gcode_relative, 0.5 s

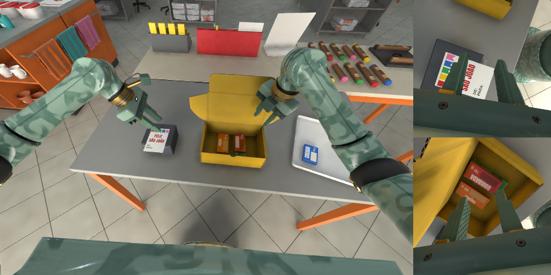R 522 -164 195, 15 15 -98, -73 -65 -21, 36. L 478 192 192, 4 -50 -87, -100 -9 0, 36. Base. Camera 126 4 604, 59 3 -81, 6 -100 0

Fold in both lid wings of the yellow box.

T1 G91 G1 X-0.4 Y-52.9 Z37.0 A8.1 B9.2 C-15.3 S35.5
T2 G91 G1 X29.1 Y-18.9 Z18.4 A-0.1 B0.1 C-2.0 S35.8
